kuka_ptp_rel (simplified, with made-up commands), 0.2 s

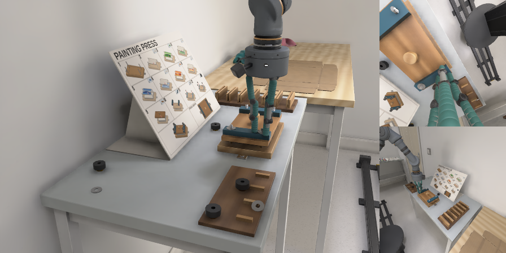R joints -8 32 33 115 -9 36 47, 524 -119 73, 0 0 -100, -99 -15 0, 22. Torso joints 731. Base. Camera 386 721 416, 34 -86 -37, -93 -36 -2

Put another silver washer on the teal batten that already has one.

PTP_REL {A1 0.02, A2 0.13, A3 -0.12, A4 0.31, A5 0.16, A6 -0.27, A7 -0.14}
GRIP(38.0)
